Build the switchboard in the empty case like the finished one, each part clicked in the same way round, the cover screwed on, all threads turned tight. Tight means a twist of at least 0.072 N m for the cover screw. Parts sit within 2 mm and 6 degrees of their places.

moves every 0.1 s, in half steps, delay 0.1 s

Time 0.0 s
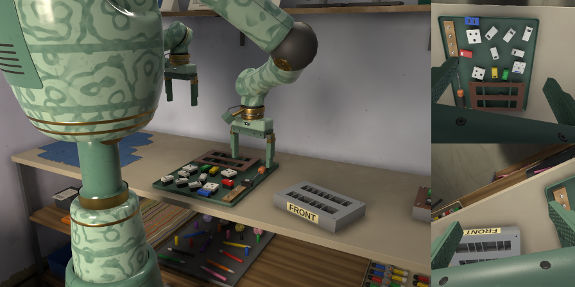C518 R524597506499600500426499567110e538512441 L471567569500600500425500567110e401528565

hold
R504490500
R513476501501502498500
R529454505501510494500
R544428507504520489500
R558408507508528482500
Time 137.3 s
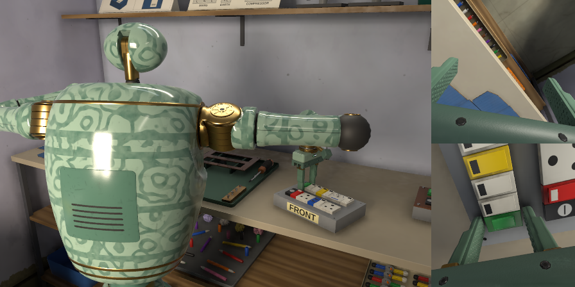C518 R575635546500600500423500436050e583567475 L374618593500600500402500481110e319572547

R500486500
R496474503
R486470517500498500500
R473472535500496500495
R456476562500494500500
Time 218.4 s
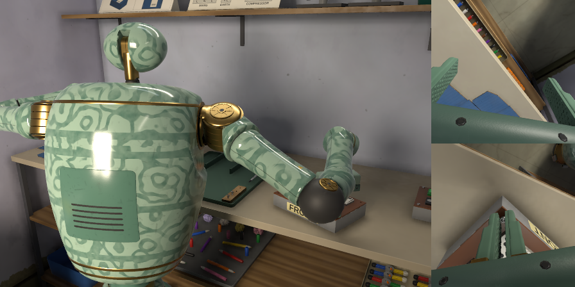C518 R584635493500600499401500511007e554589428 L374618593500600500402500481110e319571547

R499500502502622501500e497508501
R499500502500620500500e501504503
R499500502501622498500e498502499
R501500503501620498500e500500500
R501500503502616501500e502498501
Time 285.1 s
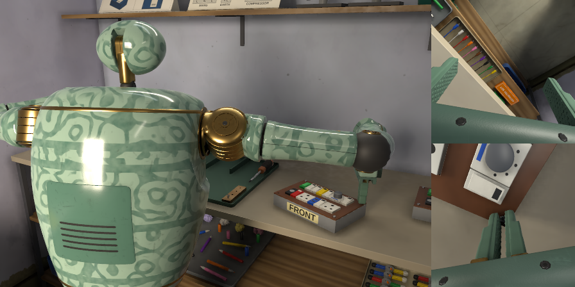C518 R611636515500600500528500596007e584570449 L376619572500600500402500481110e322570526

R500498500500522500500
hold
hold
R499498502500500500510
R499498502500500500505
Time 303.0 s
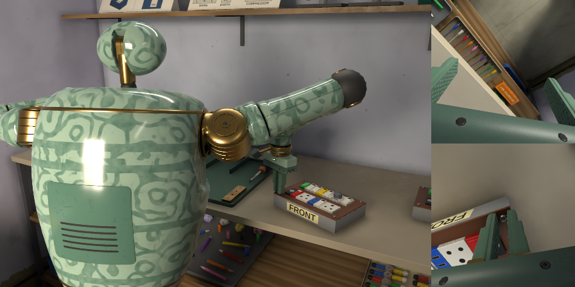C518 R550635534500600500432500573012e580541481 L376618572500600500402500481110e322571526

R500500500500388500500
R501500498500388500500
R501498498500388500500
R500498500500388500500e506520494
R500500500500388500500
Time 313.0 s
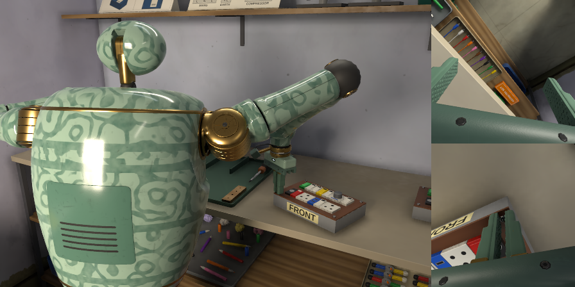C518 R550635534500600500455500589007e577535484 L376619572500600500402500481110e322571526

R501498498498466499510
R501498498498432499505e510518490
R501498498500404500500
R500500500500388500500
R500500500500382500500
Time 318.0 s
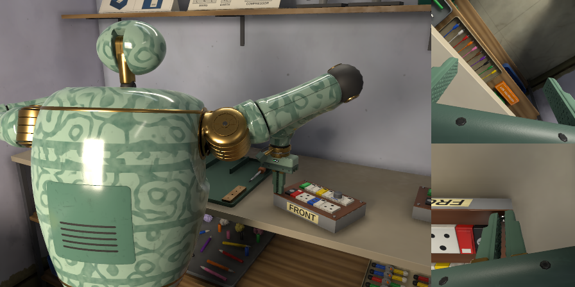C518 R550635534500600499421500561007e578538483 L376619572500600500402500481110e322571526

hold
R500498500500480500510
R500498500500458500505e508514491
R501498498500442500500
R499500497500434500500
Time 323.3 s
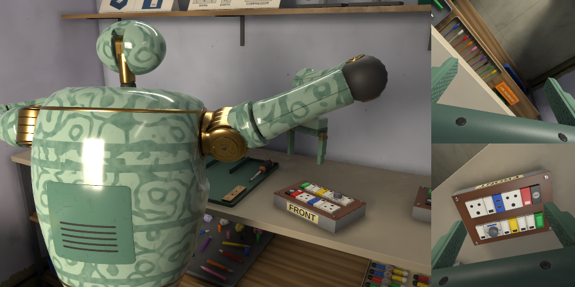C518 R565599516500600500438500578100e575529445 L376619572500600500402500481110e322571526

done
